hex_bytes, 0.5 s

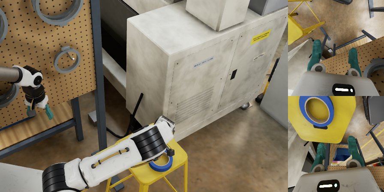R 79 1144 843, -22 96 20, -50 6 -86, 58. L -358 976 860, 0 100 0, -98 0 18, 72. Camera 1945, 3 71 71, 100 -5 0

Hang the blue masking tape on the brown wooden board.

A67800B5B73BAF1734326800800800800800800000
